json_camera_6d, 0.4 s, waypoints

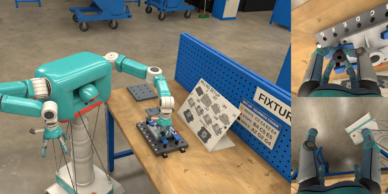R -445 241 1290, -7 84 53, 48 -44 76, 126, tips 0 -73 123, 72 0 123, 0 72 123, -72 0 123. L 101 212 1524, -7 85 52, -75 -39 54, 27, tips 0 20 122, 20 0 123, 0 -20 123, -20 0 123. Base. Camera 1079, 6 -85 -53
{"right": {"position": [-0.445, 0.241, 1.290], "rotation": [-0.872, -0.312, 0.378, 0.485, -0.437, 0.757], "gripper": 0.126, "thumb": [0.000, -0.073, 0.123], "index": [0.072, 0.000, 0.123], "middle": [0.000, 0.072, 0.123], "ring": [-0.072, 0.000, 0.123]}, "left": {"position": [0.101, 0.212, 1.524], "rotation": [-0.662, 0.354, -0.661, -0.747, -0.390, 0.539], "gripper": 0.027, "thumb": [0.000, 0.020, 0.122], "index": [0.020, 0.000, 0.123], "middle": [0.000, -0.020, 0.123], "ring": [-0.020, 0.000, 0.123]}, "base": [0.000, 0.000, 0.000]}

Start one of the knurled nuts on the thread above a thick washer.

{"right": {"position": [-0.445, 0.242, 1.290], "rotation": [-0.870, -0.306, 0.386, 0.489, -0.436, 0.756], "gripper": 0.126, "thumb": [0.000, -0.073, 0.123], "index": [0.072, 0.000, 0.123], "middle": [0.000, 0.072, 0.123], "ring": [-0.072, 0.000, 0.123]}, "left": {"position": [0.100, 0.213, 1.526], "rotation": [-0.675, 0.347, -0.652, -0.735, -0.397, 0.550], "gripper": 0.028, "thumb": [0.000, 0.023, 0.122], "index": [0.022, 0.000, 0.123], "middle": [0.000, -0.021, 0.123], "ring": [-0.021, 0.000, 0.123]}, "base": [0.000, 0.000, 0.001]}
